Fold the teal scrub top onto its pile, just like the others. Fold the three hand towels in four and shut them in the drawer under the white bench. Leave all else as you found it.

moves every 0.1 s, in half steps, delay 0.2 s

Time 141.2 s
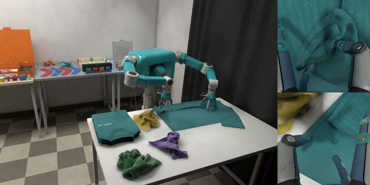C523 R559680614500600500593500537060t500463623i590500614m500537623r404500609e492616591 L663697655500600500412500548060t500537623i595500610m500464623r404500609e668632725

L479496466
L479496466
L479496466
L478494469
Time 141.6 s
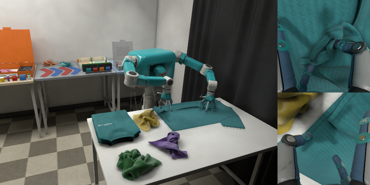C523 R559680614500600500593500537060t500463623i590500614m500537623r404500609e492616591 L659697647500600500412500548060t500537623i595500610m500464623r404500609e665633717

L479486471
L483478473
L487468478
L488462484
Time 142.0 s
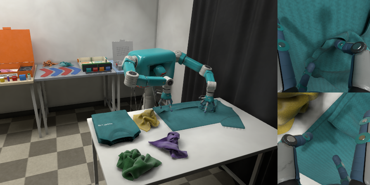C523 R559680614500600500593500537060t500463623i590500614m500537623r404500609e492616591 L654695640500600501412500548060t500537623i595500610m500464623r404500609e661632711

L490464490
L494468492
L498474497
L499480498
